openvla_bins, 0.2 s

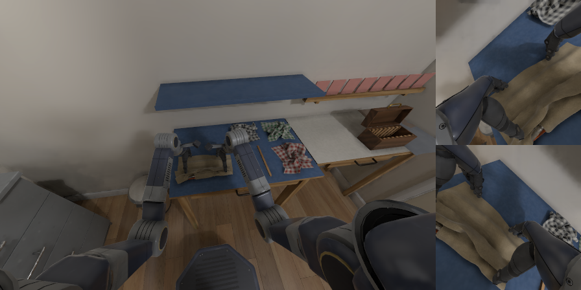R 19 86 741, -2 82 57, -29 -55 79, 96, tips 15 -12 123, 21 106 124, 4 107 125, -13 107 122, -28 104 102. L -152 90 737, 9 81 58, 1 58 -82, 96, tips 15 12 123, 21 -105 125, 4 -106 125, -13 -107 122, -28 -104 102. Base. Head -9 49. Camera 1443, 0 -66 -75

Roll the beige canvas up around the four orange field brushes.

127 125 130 128 128 128 255 128 128 128 128 128 128 129 129 128 128 128 128 128 128 128 128 125 130 128 128 128 253 128 128 128 128 128 128 128 128 128 128 128 128 128 128 128 128 128 128 128 128
